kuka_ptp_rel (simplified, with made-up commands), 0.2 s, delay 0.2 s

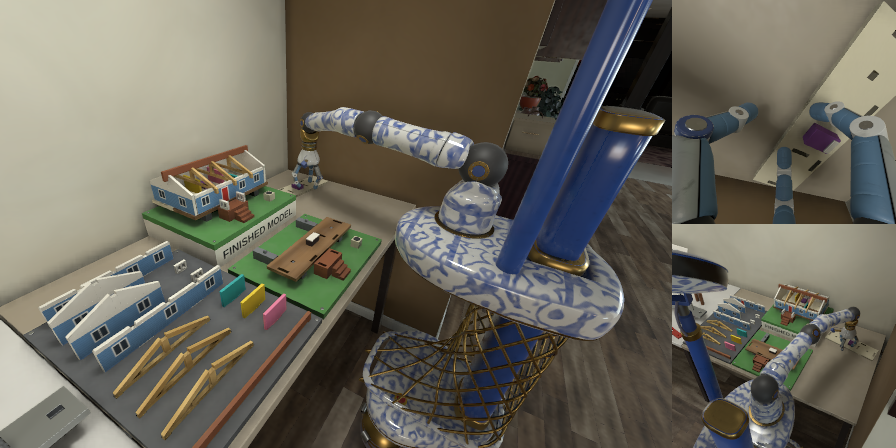R joints 4 81 -46 33 47 75 -19, 692 -173 44, 1 -1 -100, 99 -15 1, 62, tips 0 -39 146, 34 20 147, -34 20 147. Torso joints 576. Base. Camera 43 825 558, 39 -77 -51, -87 -48 7

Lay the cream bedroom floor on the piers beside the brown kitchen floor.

PTP_REL {A1 -0.11, A2 -0.15, A3 0.01, A4 0.36, A5 0.01, A6 -0.12, A7 -0.14}
GRIP(61.2)
SET_base({forward 26.4, left -11.2, turn_left 0.17})
